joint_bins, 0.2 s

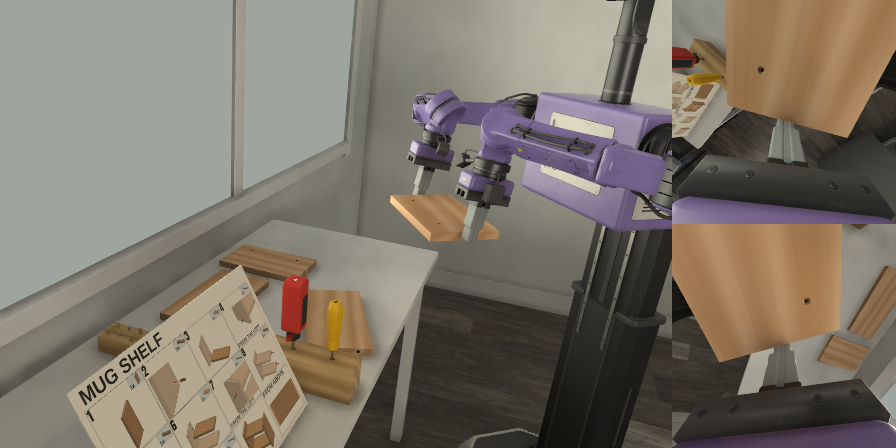R joints 82 54 103 128 39 121 -54, 419 -162 1084, 17 -4 -98, 98 -8 17, 0. L joints 95 45 90 121 50 109 -53, 440 115 1084, 17 1 -99, -98 7 -17, 0. Torso joints 846. Base. Camera 1030 1003 1458, -31 -89 -34, -95 30 7

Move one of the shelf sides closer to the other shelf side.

128 129 128 129 128 128 128 0 128 128 128 128 128 128 129 0 128 146 127 107
